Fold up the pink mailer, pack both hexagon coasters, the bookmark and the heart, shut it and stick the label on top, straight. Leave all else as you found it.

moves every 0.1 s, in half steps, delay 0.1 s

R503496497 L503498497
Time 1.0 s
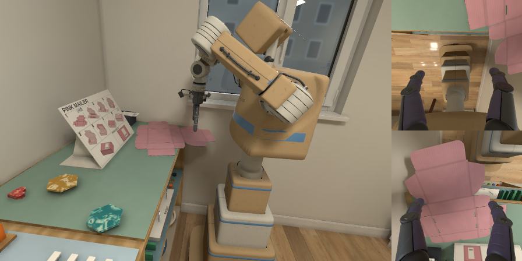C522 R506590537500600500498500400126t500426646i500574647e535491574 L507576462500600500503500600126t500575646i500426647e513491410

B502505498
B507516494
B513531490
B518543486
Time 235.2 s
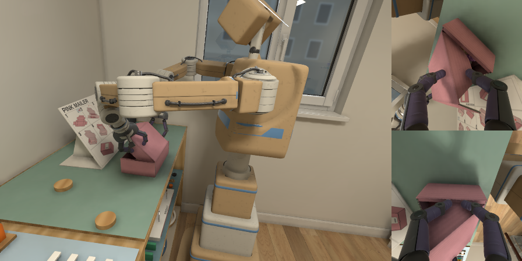C522 R459608485496597476599501487016t500483643i500516644e495521541 L448599435519581556422547459034t500524644i500473645e473526358

Lt500501501i500503500
hold
L493498501495494510500i500501500
L481498503489488521500i500500499
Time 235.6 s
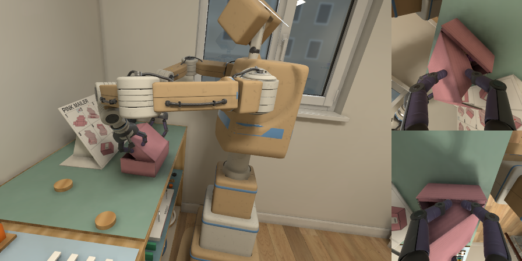C522 R459608485496597476599501487016t500483643i500516644e495521541 L448599435518581556422546459034t500524645i500474645e473526358

L476494503489490532500t500502499i500499499
L477490502493498536500t500504499i500498499
L483488499497508538500t500515500i500490500
L489486497500514538500t500519502i500489501
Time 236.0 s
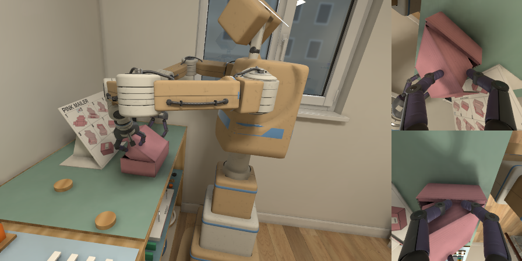C522 R459608485496597476599501487016t500483643i500516644e495521541 L443598435498586551416526453046t500528644i500466645e474525356

L492486494501518537500t500514502i500489501
L495486494503518536500t500505501i500491501
L496486496501520534500
L496488496498520534500e506492483
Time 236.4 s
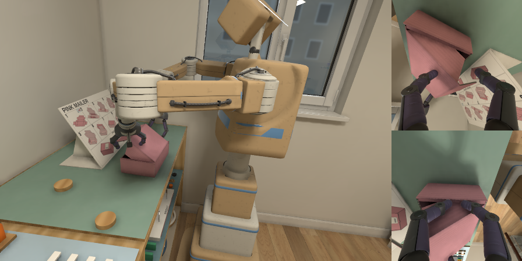C522 R459608485496597476599501487016t500483643i500516644e495521541 L440596434483584552407503464075t500544646i500453647e476524350

L496486501497522535500
L496486504496522534500i500503500
L495488510496522531500i500506500
L497490514495522527500i500508500
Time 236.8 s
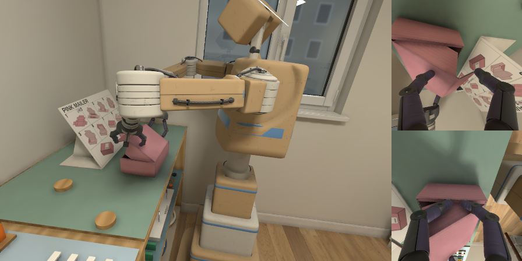C522 R459608485496597476599501487016t500483643i500516644e495521541 L439593434472580554404480480080t500544646i500447646e477522347

L500492530495518518500i500511501
L505496547494512505500i500512501
L506500554495506491500i500511501
L507502553495500480500i500509500
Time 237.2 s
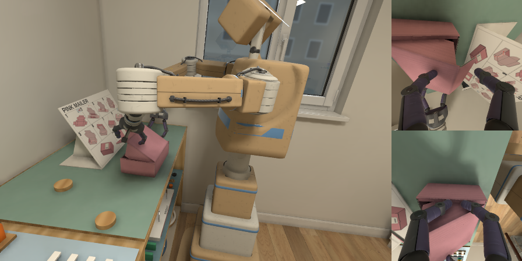C522 R459608485496597476599501487016t500483643i500516644e495521541 L439592439471579554405471491074t500544646i500453646e476522351

L508504544498494472500i500507500
L508506533499490466500
L509508527497488464500i500502500
L507506526497488464500
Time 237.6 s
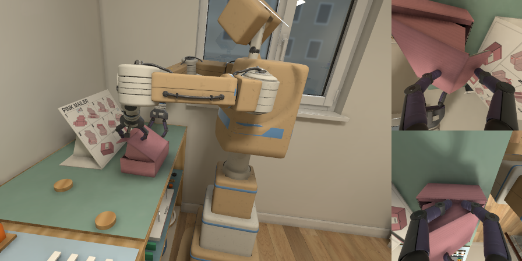C522 R459608485496597476599501487016t500483643i500516644e495521540 L440594449487585552401492488066t500544646i500461647e472521363

L506504519498490474500i500498500
L505502509i500496500
L504500502500498497500t500499500
Li500497500
